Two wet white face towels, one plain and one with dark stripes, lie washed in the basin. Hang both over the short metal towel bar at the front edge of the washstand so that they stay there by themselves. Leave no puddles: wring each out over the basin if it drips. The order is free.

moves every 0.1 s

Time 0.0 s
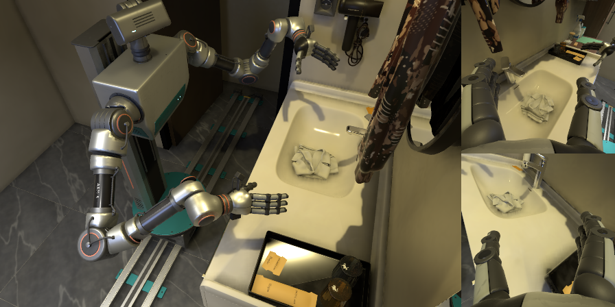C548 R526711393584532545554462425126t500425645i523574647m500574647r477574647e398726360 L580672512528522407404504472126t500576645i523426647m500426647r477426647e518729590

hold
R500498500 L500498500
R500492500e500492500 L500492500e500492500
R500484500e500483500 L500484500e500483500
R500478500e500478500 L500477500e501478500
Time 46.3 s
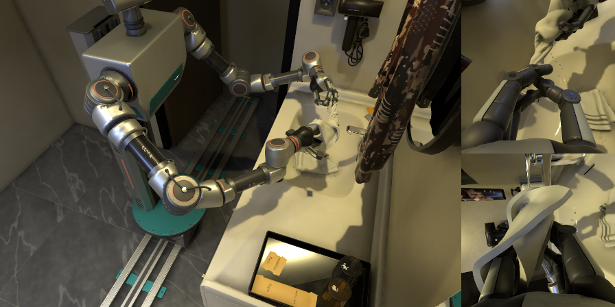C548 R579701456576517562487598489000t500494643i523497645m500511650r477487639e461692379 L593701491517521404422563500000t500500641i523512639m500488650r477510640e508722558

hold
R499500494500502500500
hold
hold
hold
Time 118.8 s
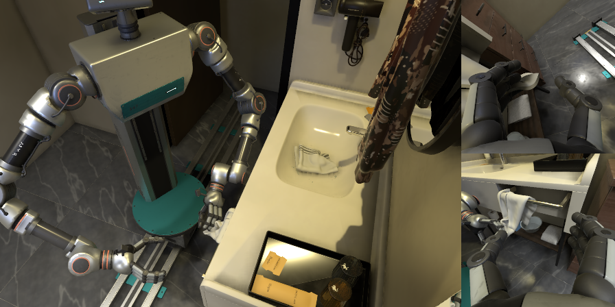C548 R439753360596524514515500401105t500438645i523561647m500561647r477561647e318698387 L470795413471544415443563552055t500537645i523464647m500464647r477464647e521730528

L500489516
L500487519
L501487519
L501487519
L500487520
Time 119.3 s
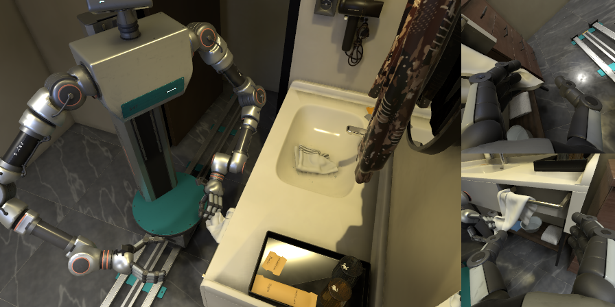C548 R439753360596524514515500401105t500438645i523561647m500561647r477561647e318698387 L470789423472544415443563552055t500537645i523464647m500464647r477464647e522729541

L500487519
L500488518
L500493511
L500498503
hold
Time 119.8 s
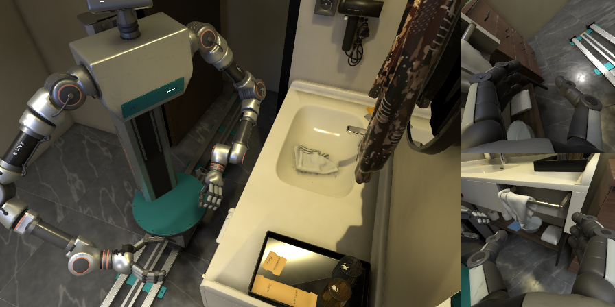C548 R439753360596524514515500401105t500438645i523561647m500561647r477561647e318698387 L470784431472544415443563552055t500537645i523464647m500464647r477464647e522728550

hold
hold
hold
hold
hold
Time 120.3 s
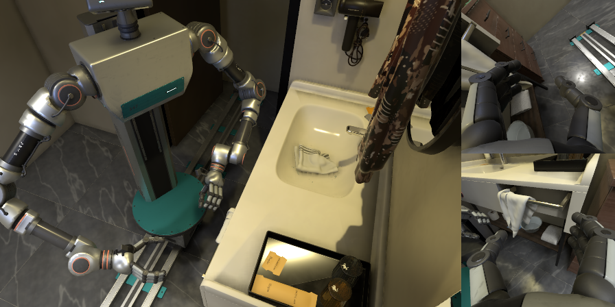C548 R439753360596524514515500401105t500438645i523561647m500561647r477561647e318698387 L470784431471544415443563552055t500537645i523464647m500464647r477464647e522728550

hold
hold
hold
hold
hold
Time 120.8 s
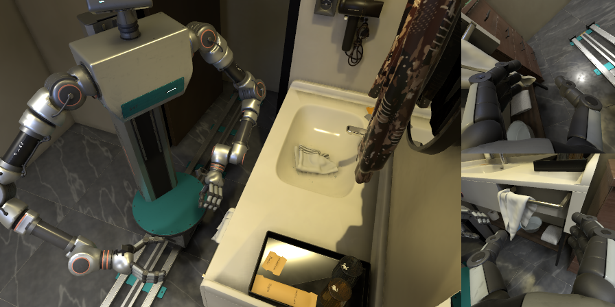C548 R439753360596524514515500401105t500438645i523561647m500561647r477561647e318698387 L470784430471544415443563552055t500537645i523464647m500464647r477464647e522728550

hold
hold
hold
hold
hold
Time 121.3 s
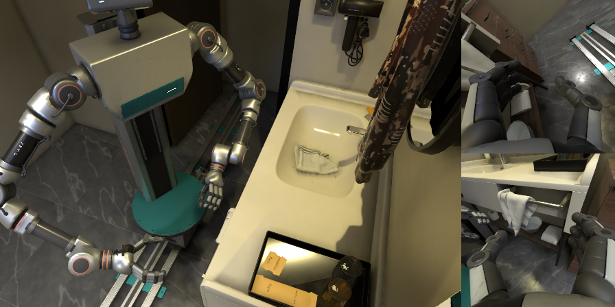C548 R439753360596524514515500401105t500438645i523561647m500561647r477561647e318698387 L470784430471544415443563552055t500537645i523464647m500464647r477464647e522728550

hold
hold
hold
hold
hold
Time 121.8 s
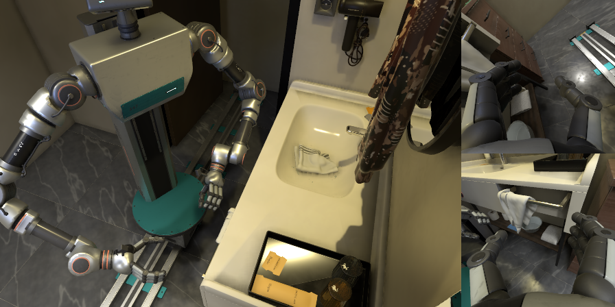C548 R439753360596524514515500401105t500438645i523561647m500561647r477561647e318698387 L470784430471544415443563552055t500537645i523464647m500464647r477464647e522728550

hold
hold
hold
hold
hold
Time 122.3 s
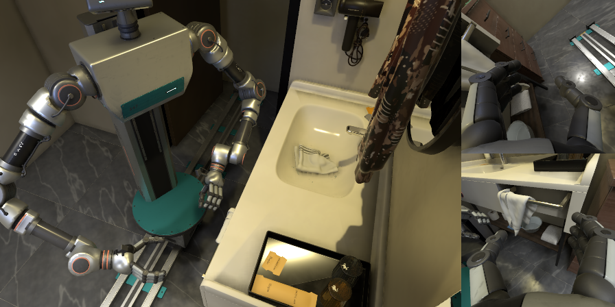C548 R439753360596524514515500401105t500438645i523561647m500561647r477561647e318698387 L470784430471544415443563552055t500537645i523464647m500464647r477464647e522728550

hold
hold
hold
hold
hold
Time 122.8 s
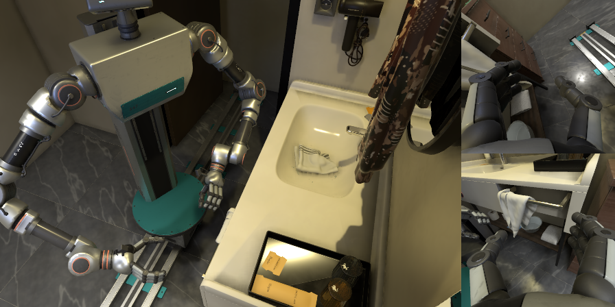C548 R439753360596524514515500401105t500438645i523561647m500561647r477561647e318698387 L470784430471544415443563552055t500537645i523464647m500464647r477464647e522728550

hold
hold
hold
hold
hold
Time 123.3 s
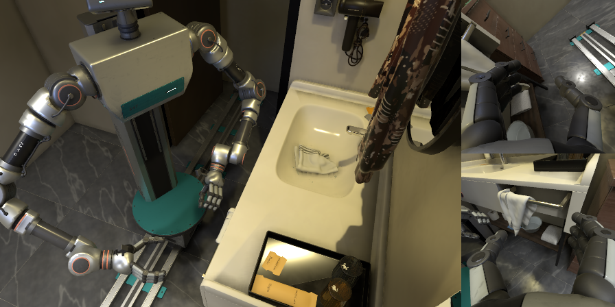C548 R439753360596524514515500401105t500438645i523561647m500561647r477561647e318698387 L470784430471544415443563552055t500537645i523464647m500464647r477464647e522728550

hold
L500477503502498504500t500496500i500504500m500504500r500504500e493501515
L499454507504495508500i500502500m500502500r500502500e488501527
L498447509504494509500t500487498i500507499m500506499r500507499e487501526
L499447507504494509500t500498500i500501500m500501500r500501500e488502520
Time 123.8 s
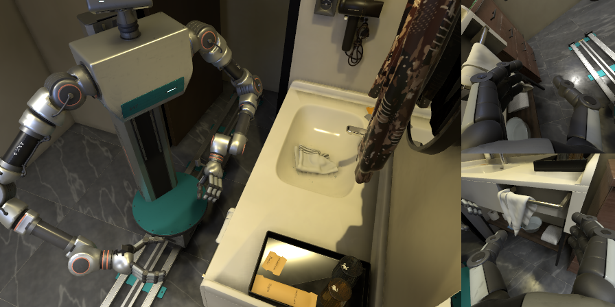C548 R439753360596524514515500401105t500438645i523561647m500561647r477561647e318698387 L470768433472545415434555551048t500533645i523467647m500467646r477467646e518728558

L502448505504494509500t500490498i500506499m500506499r500506499
R501497501 L505449503504494509500t500504500i500499500m500500501r500499500
R505479505500503503500 L510451501504493510500
R509460508499506505500 L515453498504493510500t500506501r500498501
R511453510499506506500 L520454495503492509500t500503501m500499500
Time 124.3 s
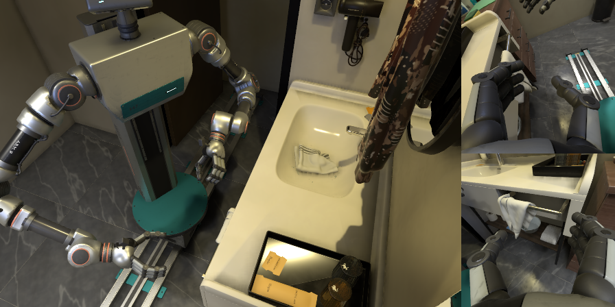C548 R441744361595528510510500401105t500438645i523561647m500561647r477561647e314693386 L474740434474548416419537546045t500532644i523469646m500469647r477469646e517728561

R513454511500506507500 L525456492503492509500
R518459511500506506500 L529459490504492509500e511499479
R524464512500505505500 L532463488504492508500
R531471514500504505500 L535469487503493507500
R536477515500504505500 L538476486503493506500
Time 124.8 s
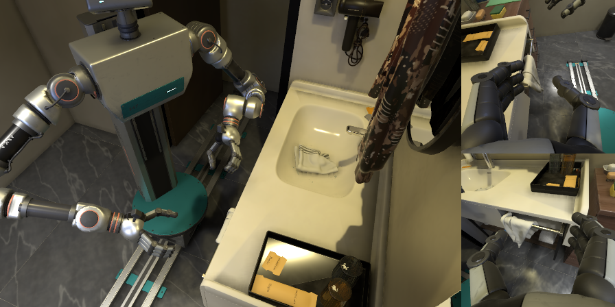C548 R452723368592539500500500400105t500438645i523561647m500561647r477561647e317680378 L491719429479550416409521535047t500533645i523468646m500468647r477468647e524726550

R541482516500504505500 L542484485503494505500
R544486517500504505500 L546490483503494505500e514491485
R546488517500503505500 L548495482503494504500e512492486
R546488517500503504500 L549498482503495504500e512491486
R546487518500504504500 L550500482503495503500e511490486
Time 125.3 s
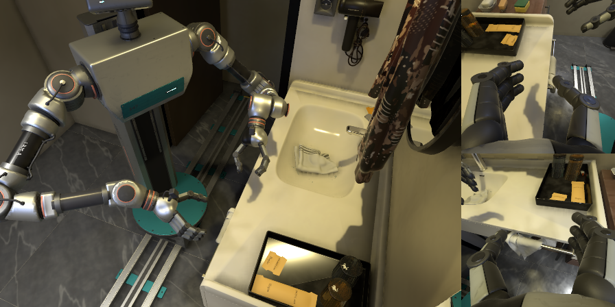C548 R477715377588547494493501400105t500438645i523561647m500561647r477561647e342683367 L516714420483554417404510526047t500533645i523468646m500468647r477468647e532721541

R546487518500504505500 L550500482503495503500e510491484
R547487517500504505500 L550500483503495503500e510491482
R547488517500504504500 L550500482503494503500
R546488518500504504500e560494498 L550499482503494503500
R542488517500503504500 L546499484503495503500
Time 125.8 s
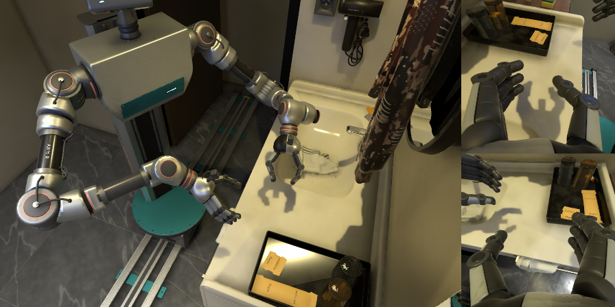C548 R503708387583554488486500401105t500438645i523561647m500561647r477561647e375683363 L544714410487558419402502517047t500533645i523468646m500468647r477468647e538715531

R526492510 L528500490502496502500
R508497503500501501500
R499499500 L499500500
R498499500
B500500501
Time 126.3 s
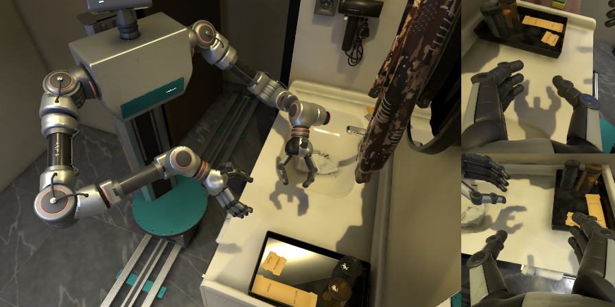C548 R509706389582556486484500401105t500438645i523561647m500561647r477561647e384682363 L551714407488559420401500514047t500533645i523468646m500468647r477468647e540713527

B500500508
B500500520
B500500533
B500500546
R501500501 B500500557
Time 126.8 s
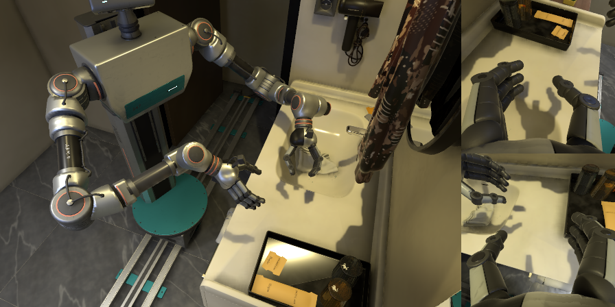C548 R520706399583556494493500400105t500438645i523561647m500561647r477561647e397682362 L560714421496559419400500504047t500533645i523468646m500468647r477468647e537713540

B500500565
B500500570
B500500572
B500500572
B500500569
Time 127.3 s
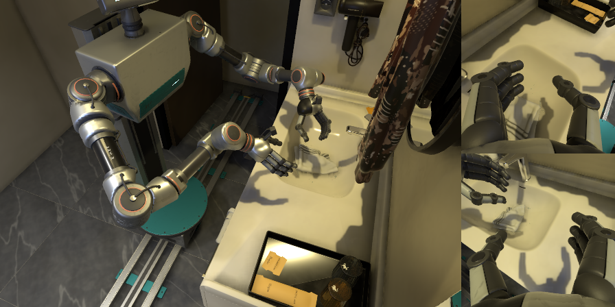C548 R544706433581556516520500402105t500438645i523561647m500561647r477561647e436682364 L577714465518559421402500478047t500533645i523468646m500468647r477468647e523713573

B500500563
B500500555
B500500544
B500500532
B500500518
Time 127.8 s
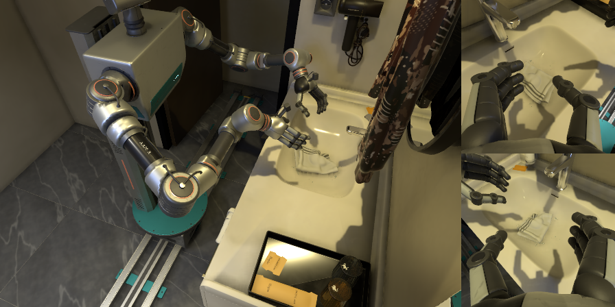C548 R556706461576556532538500408105t500438645i523561647m500561647r477561647e463682373 L582714498533559426409500460047t500533645i523468646m500468647r477468647e508713594

hold
hold
R500495501503498494500t500498500i500502500m500502500r500502500 L506520495503503501500 B500500500
R499490503506497488500t500493500i500507500m500507500r500507500e485524499 L513541492505506502500
R499489503507496487500e481534502 L517549491506507502500
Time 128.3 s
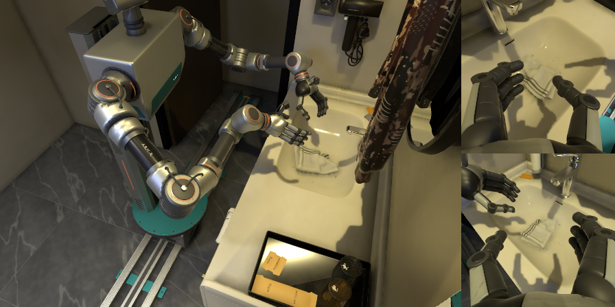C548 R556704463580548536541500409110t500436645i523563647m500563647r477563647e461686373 L585723499529562427407500463047t500533645i523468646m500468647r477468647e508714592

R500489503507496486500 L516548491506507501500
R499489504507496485500e481534506 L515547491506506501500
R499489504507496486500e481534509 L515547491507506501500
R499493502e487523507 L514546491506506502500
R500498500502500497500e494510504 L512543492505505501500
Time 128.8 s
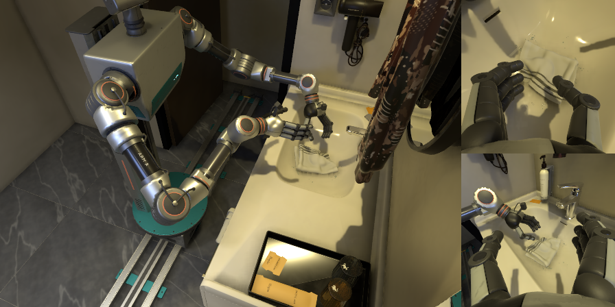C548 R556698465585526546547500412119t500431645i523568647m500568647r477568647e453702376 L592747494518570431403500475047t500533645i523468646m500468647r477468647e513714578

L508536494504503500500
L504528495
L502525496501500500500
L501522497
L500513498
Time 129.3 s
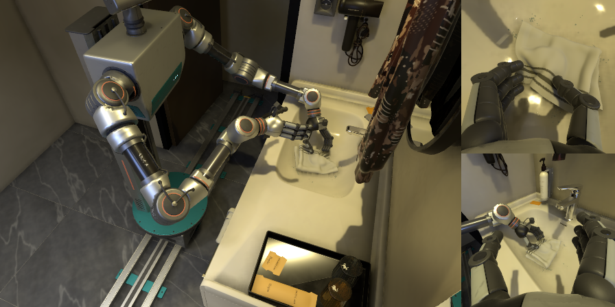C548 R556698465586524546547500412120t500431645i523568647m500568647r477568647e452703376 L595766491514573433402500479047t500533645i523468646m500468647r477468647e514714569

hold
Lr500499500
hold
hold
hold
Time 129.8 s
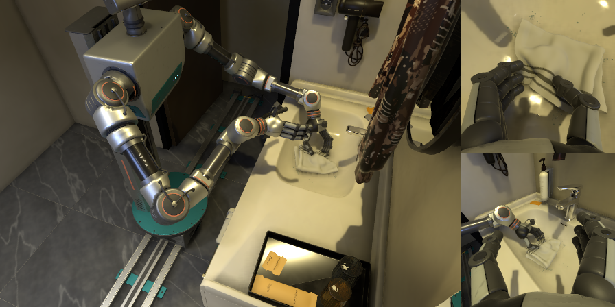C548 R556698465586524546547500412120t500431645i523568647m500568647r477568647e452703376 L595766491515573433402500479047t500533645i523468646m500468647r477469646e514714568

L500502500502500501500t500495500i500504500m500505500r500505500
L500502500503500501500
L500503499504499501500t500495500i500504500m500505500
L500503499504499501500t500495500i500504500m500505500r500505500
L499503500504500501500t500495500i500504500m500505500
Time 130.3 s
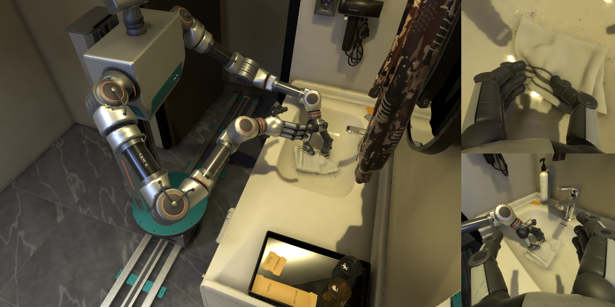C548 R556698465586524546547500412120t500431645i523568647m500568647r477568647e452703376 L595766490515577437402501478037t500529645i523473646m500474647r477471647e515712568

L499503500504500502500t500495500i500504500m500505500r500505500
Lt500495500i500504501m500505500
Lt500494500i500504501m500505500r500506500
Lt500494500i500505500m500505500
Lt500494500i500506500m500505500
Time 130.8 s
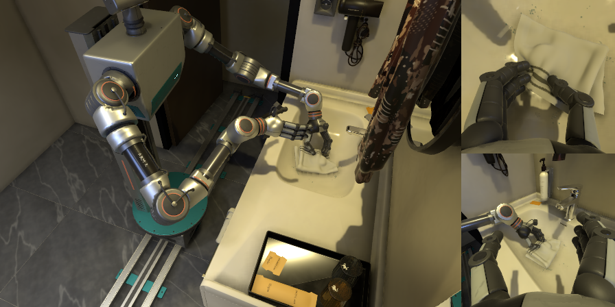C548 R556698465586524546547500412120t500431645i523568647m500568647r477568647e452703376 L595766490514579440402501479025t500524645i523479647m500481647r477471647e516711567

Lt500494500i500506500m500505500r500507499
Lt500493499i500505500m500505500
Lt500493499i500506500m500506500
Lt500493499i500506500m500506500
Lt500493499i500506499m500506499
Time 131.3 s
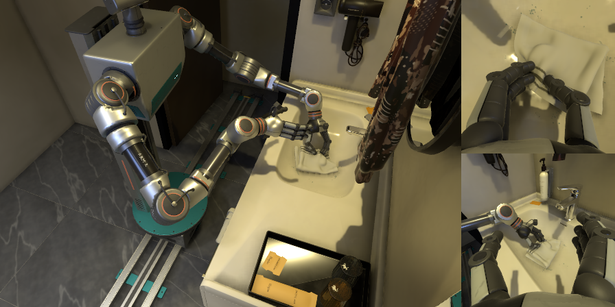C548 R556698465586524546547500412120t500431645i523568647m500568647r477568647e452703376 L595766490514579440402501479013t500519645i523486647m500487647r477471648e516711567

Li500506499m500506499
Lt500499500i500506500m500506500r500503499
hold
Li500505500m500507499
Lt500499499i500506499m500508498r500502499
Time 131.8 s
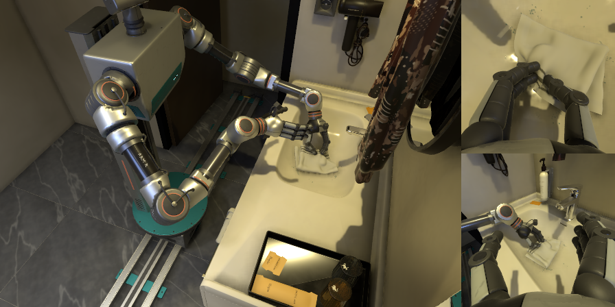C548 R556698465586524546547500412120t500431645i523568647m500568647r477568647e452703376 L595766490514579440402501479007t500517646i523494647m500492648r477471647e516711567

hold
Lt500488496i500504498m500507497r500507499
Lt500478490i500508495m500512494r500512497
Lt500471485i500511494m500516492r500516496
L500503500
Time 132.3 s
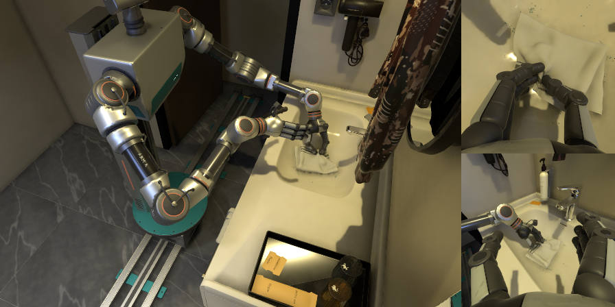C548 R556698465586524546547500412120t500431645i523568647m500568647r477568647e452703376 L595767490514579440402500478002t500513644i523502644m500493648r477481644e516711567

Li500508496m500518491r500507498
Lt500476487m500520491
Li500506497
hold
Lr500501500
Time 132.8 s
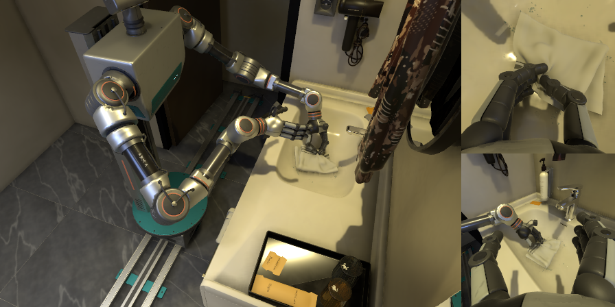C548 R556698465586524546547500412120t500431645i523568647m500568647r477568647e452703376 L595767490513579440402500478001t500511644i523505642m500491648r477487643e516711567

Lm500521491
Lt500476487
Lr500501500
Li500505498
hold
